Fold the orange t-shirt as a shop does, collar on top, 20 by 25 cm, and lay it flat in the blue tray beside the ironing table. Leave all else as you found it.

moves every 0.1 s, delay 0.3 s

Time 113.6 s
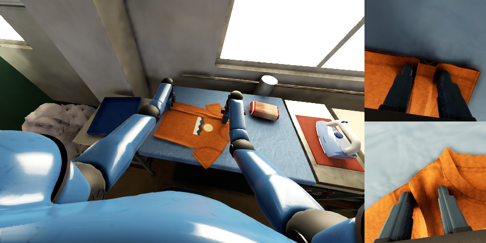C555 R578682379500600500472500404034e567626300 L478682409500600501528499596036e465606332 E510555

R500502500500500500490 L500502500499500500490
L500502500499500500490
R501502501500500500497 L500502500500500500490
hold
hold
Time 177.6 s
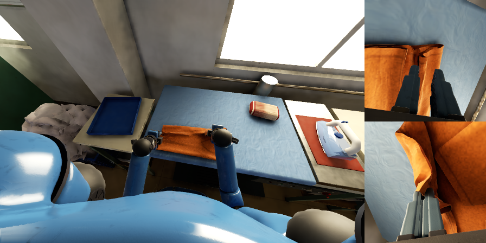C555 R549661341510580560487561422003e557653238 L467663339511574566512433573020e446650227 E510555

R498515489505500499500
R499515491505500499500
R499514492504500500500
R499513494503500500500
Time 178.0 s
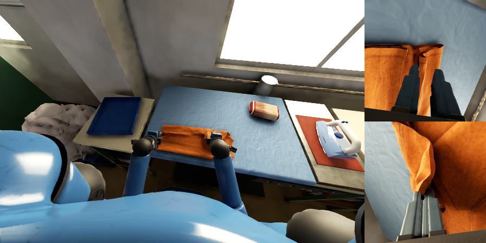C555 R548667335511574566488567427003e560653225 L467663339511574566512433573020e446650227 E510555

R499512495503500500500
R499512495
R499511497502500499500
R499509498
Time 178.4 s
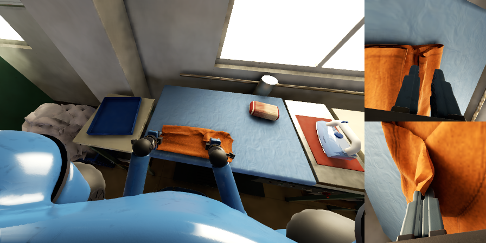C555 R547673332511571570488571430003e563652217 L467663339511574566512433573020e446650227 E510555

R500505498
hold
R500500500
hold
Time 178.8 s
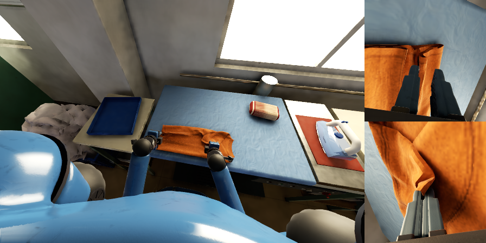C555 R547677331512569571489572431003e564651215 L467663339511574566512433573020e446650227 E510555

hold
R500500499501500500500
R500500497502500500500
R499500495502500500500
R499500494502500500500
R499500494502500499500
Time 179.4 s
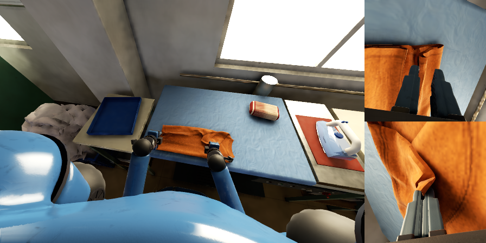C555 R547677331512569572489572432003e565651213 L467663338511574566512433573020e446650227 E510555

R499501495502500499500
R499501496502500500500
R500500496
hold
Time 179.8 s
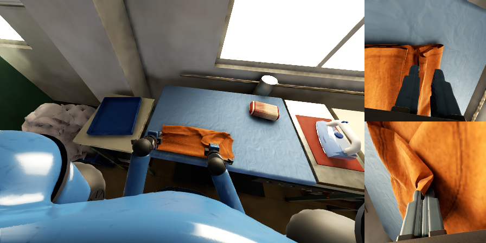C555 R547677328512567574489575434003e566650210 L467663339511574566512433573020e446650227 E510555

R499500499
hold
R500500500
hold
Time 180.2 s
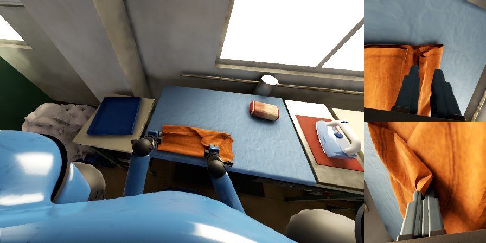C555 R547677327512566574489575435003e567649209 L467663339511574566512433573020e446650227 E510555

R500499500500500500513
R500497499
R500496499
R500497499
hold
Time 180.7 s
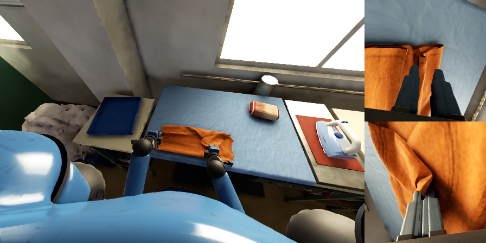C555 R546677327512566574489575435003e567649209 L467663339511574566512433573020e446650227 E510555

hold
hold
R499498496
R498496491
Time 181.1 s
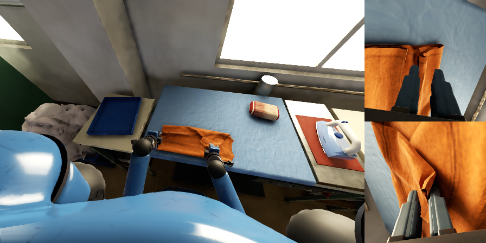C555 R546676327512566574489575435016e567649209 L467663339511574566512433573020e446650227 E510555

R498495488
R498493487
R498492487
R498490488
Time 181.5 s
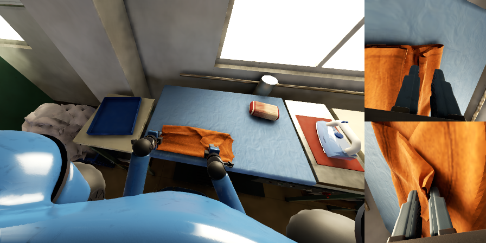C555 R546675324512566574489575435016e569648207 L467663338511574566512433573020e446650227 E510555

R498488489
R499487490
R499486491
R499486493
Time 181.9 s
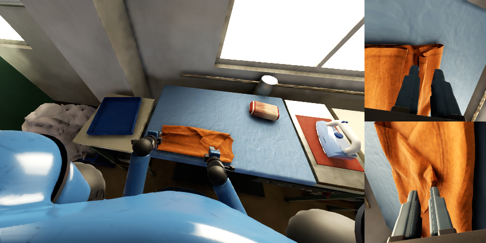C555 R545671318512566574489575435016e573647204 L467663339511574566512433573020e446650227 E510555

R499487495
R499488496
hold
R500498500
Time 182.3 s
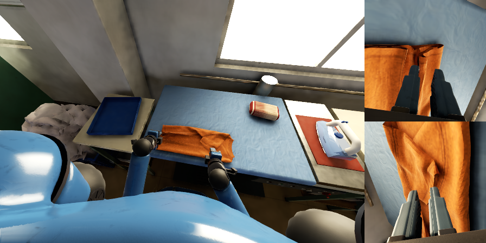C555 R545665315512566574489575435016e575646204 L467663339511574566512433573020e446650227 E510555

hold
hold
L500499500
R500496500e501496499 L500496500e500496500
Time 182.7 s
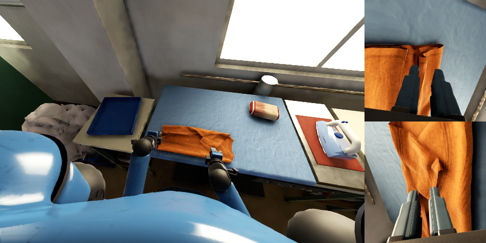C555 R544663314512566574489575435016e575646204 L467663339511574566512433573020e446650227 E510555

R500490500e501489499 L500490500e500489500
R500483500e501482499 L500483500e500482499
R500478499e501479500 L500477500e500479500
R500473499e500479501 L500473500e500479502
R500474500e500480501 L500474500e500480502
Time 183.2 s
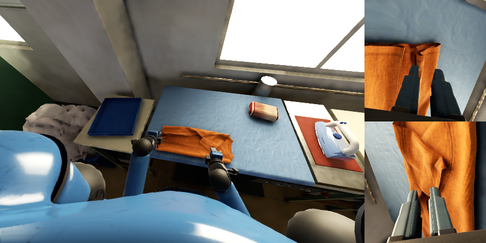C555 R544662314512566574489575435016e575646204 L467663339511574566512433573020e446650227 E510555

R500478501e500480501 L500478500e500480501
R500480500e500480500 L500480500e500480500
R500480500e501480500 L500481500e500480499
R500479500e501480500 L500480500e500480500
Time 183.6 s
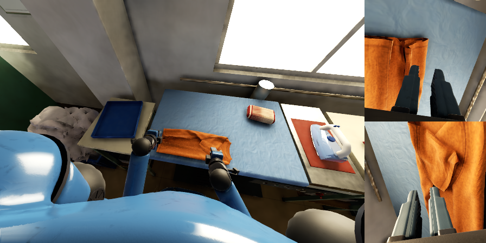C555 R544661314512566574489575435016e575646204 L467661339511574566512433573020e447650228 E510555

R500479500e501480500 L500479500e500480500
R500480500e501479499 L500480500e500480499
R500481500e501479499 L500480500e500479499
R500482500e501479499 L500482500e500479498
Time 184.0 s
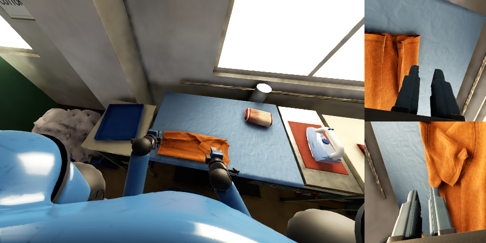C555 R544661314512566574489575435016e575646204 L467661339511574566512433573020e447650228 E510555

R500486500e502479498 L500486500e499479497
R500493500e502487498 L500493500e499488497
hold
hold
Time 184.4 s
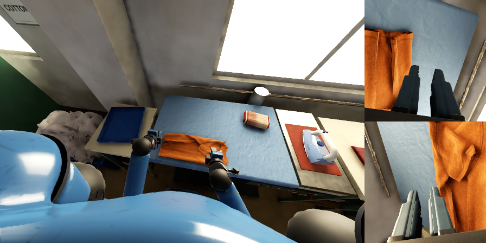C555 R544662314512566574489575435016e575646204 L467662339511574566512433573020e446650227 E510555

L500499500
hold
hold
B500499505
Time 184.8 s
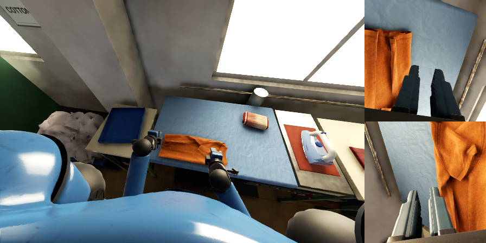C555 R544663314512566574489575435016e575646203 L467663339511574566512433573020e446650227 E510555

B499497515
B497495528
B496492541
B495490552
B495488561
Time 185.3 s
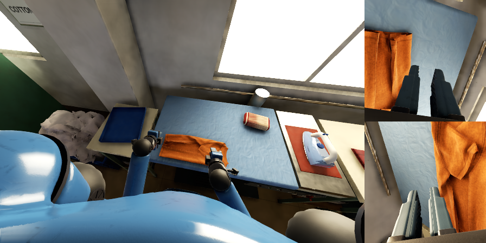C555 R545663314512566574489575435016e576646204 L467663338511574566512433573020e447650226 E510555

B494487567
B494486572
B494485573
B494485573
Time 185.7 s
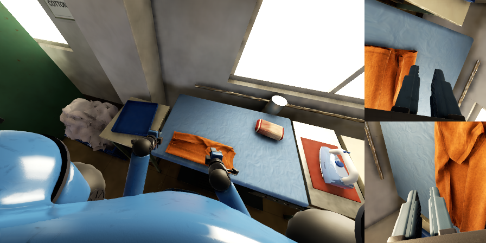C555 R545663314512566574489575435016e577646205 L467663339511574566512433573020e447650225 E510555

B494486569
B494488564
B495490556
B496491546
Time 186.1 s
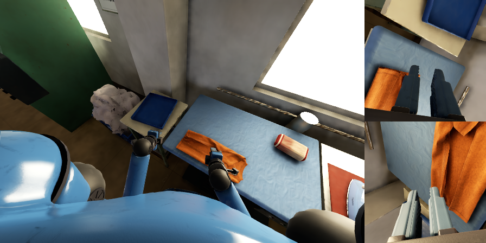C555 R544663314512566574489575435016e577646205 L467663339511574566512433573020e447650225 E510555

B497493534
B498496522
hold
hold
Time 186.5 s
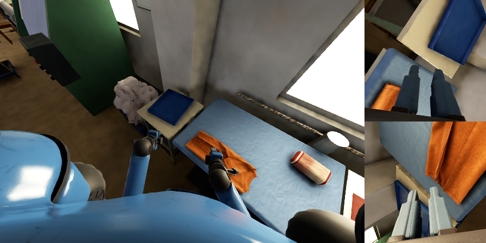C555 R545663314512566574489575435016e576646204 L467663339511574566512433573020e447650227 E510555

hold
hold
hold
hold
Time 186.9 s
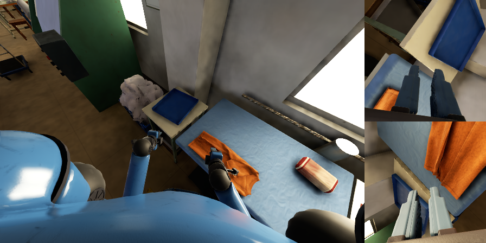C555 R544663314512566574489575435016e575646204 L467663339511574566512433573020e446650227 E510555

R500503504498498500530 L505501502498499499526
R500506509496496499500 L510503505495497498500
R499508512496495499500 L512505507494496497500
R499508513495494499500 L513505507493496496500
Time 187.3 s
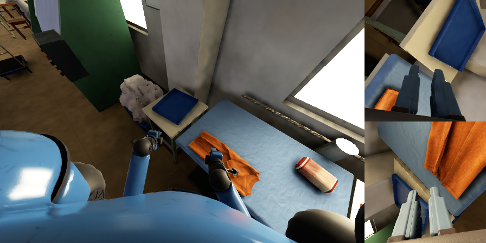C555 R544663314512566574489575435016e574646204 L467663339511575566512433574020e446650229 E510555

R500509513494494498500 L514506506492495496500
R500510514494494498500 L516506506492495496500
R499511515494493498500 L517507506491495496500
R500511516493492498500 L518508506491494496500
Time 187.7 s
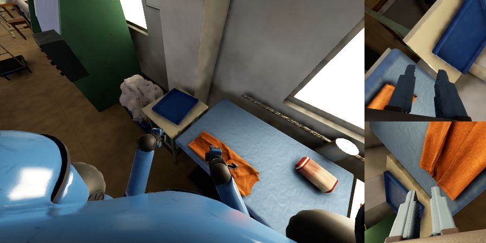C555 R544667319507571570496570429034e568649208 L473665341511580559504440580043e447652238 E510555

R500512517493492498500 L519509506490494495500
R499513518492492498500 L519509506490494495500
R499513518492492498500 L519510506490494495500
R500513518492491498500 L520511505489493494500
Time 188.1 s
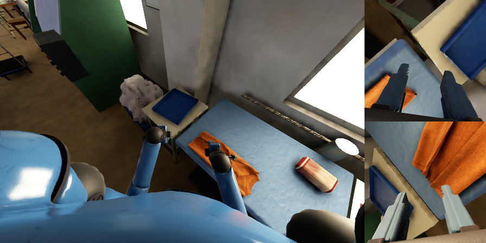C555 R544672326502578563507563422046e562652218 L480669344512586549493452587046e450653250 E510555

R500513518492491498500 L520511504489493494500
R500514519491491498500 L520512503489493495500
R500514520491491498500 L520512503489493495500
R500514520491491498500 L520512502489493494500
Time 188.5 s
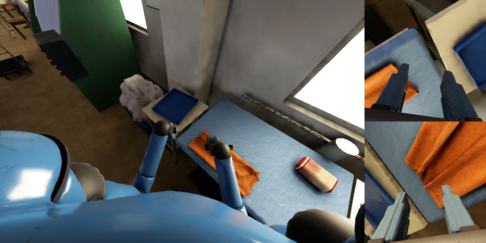C555 R544678334497585553519552417046e558653230 L489673347515592536480468593046e454653260 E510555

R500514519492491497500 L519513502488493494500
R500514519492491497500 L518513501489493494500
R500513519491490498500 L517513500492492497500
R500513519491490498500 L517514500494491500500
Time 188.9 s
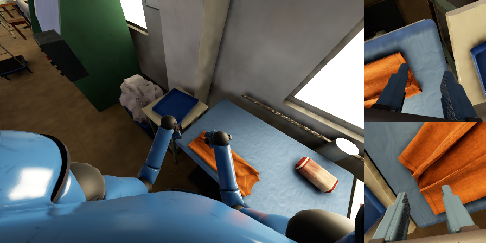C555 R544684343494591540533540414046e556653245 L498679348520596521468486594046e458652268 E510555

R501513518492491498500 L516514500496490501500
R501512518492492498500 L514514500497490502500
R500511517492492498500 L514515499498491503500
R500511517493492498500 L514515499498491503500
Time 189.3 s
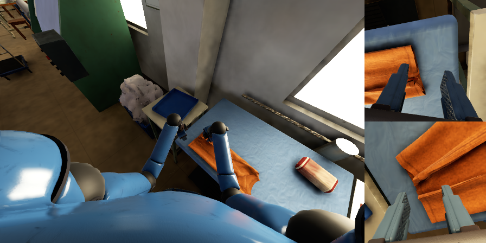C555 R544691352492596527547527416046e555650260 L506685348521597512456498590046e461651272 E510555

R501511516493492498500 L513515498498491502500
R501511516493492498500 L512515497497491502500
R500510515494493498500 L511515497497492502500
R500509514494493498500 L511514498498493502500
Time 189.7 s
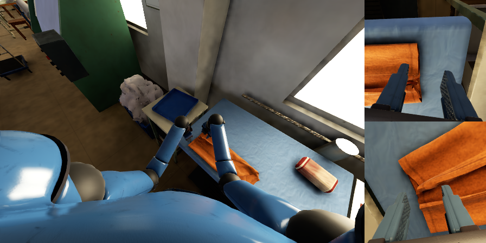C555 R544696360493599514558516420046e555645274 L512692348515598511443499582046e464650274 E510555

R501508512495494498500 L510513497499493502500
R501507512495495499500 L508512496499494502500
R501507511496495499500 L507511496498494502500
R501505509497495499500 L506509497498495501500
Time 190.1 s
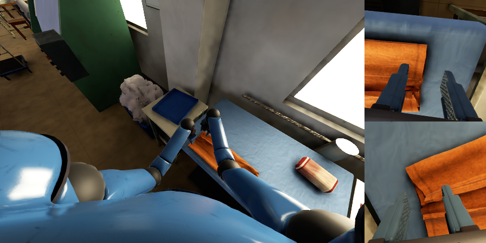C555 R544701366495600503567506426046e554637286 L517699347510599509434500575046e467649276 E510555

R500503505498497499500 L504505499
L501501499500499500500
hold
hold
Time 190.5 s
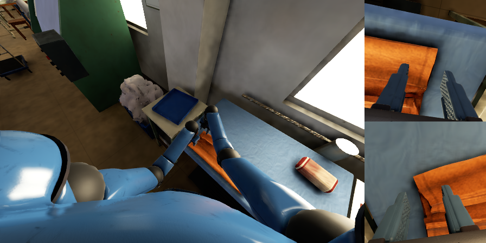C555 R545704370496600497572500431046e553631294 L520704346507599507428500569046e469649277 E510555

hold
L500500500
R500501499 L500502500
R501504498 L501504499
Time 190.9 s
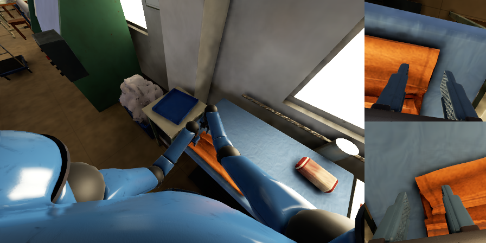C555 R545704371497600496572500431046e553631294 L520704346507599508427500569046e469649277 E510555

R501506498 L501506498
R502507497 L501507498
R502508497 L501508498500500501500
R502509496 L501509498
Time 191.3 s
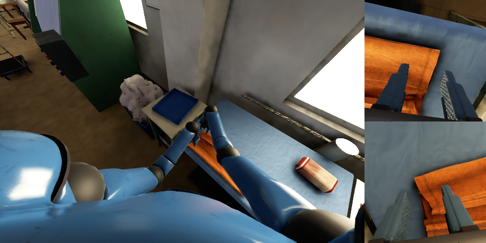C555 R545705370496600496572500431046e553631294 L520705345507599508427500569046e469649276 E510555

R502509496 L501509498
R502510496 L501509498499500500500
R502510497 L501509498
R502509497 L501508498
